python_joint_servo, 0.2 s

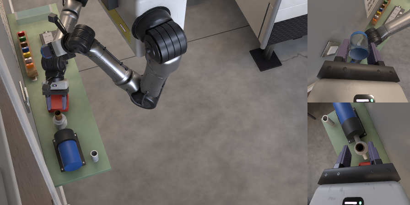R joints 1 28 -47 106 -147 44 -20, 343 -45 142, 32 62 -72, 89 -46 0, 46. L joints -1 -9 -49 138 -2 -98 142, 293 -91 414, 44 -57 -69, -90 -24 -37, 49. Torso joints 680. Base. Camera 546 993 1803, -28 -44 -85, -87 50 2
right.servo_j([0.020, 0.485, -0.822, 1.856, -2.560, 0.764, -0.354])
right.gripper.move(0.046)
left.servo_j([-0.019, -0.153, -0.854, 2.406, -0.043, -1.705, 2.471])
left.gripper.move(0.049)
torso.move(0.680)
base.move(0.000, 0.000, 0.000)

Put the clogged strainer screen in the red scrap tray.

right.servo_j([0.043, 0.436, -0.846, 1.749, -2.553, 0.712, -0.390])
left.servo_j([-0.019, -0.154, -0.855, 2.405, -0.044, -1.705, 2.472])
left.gripper.move(0.041)
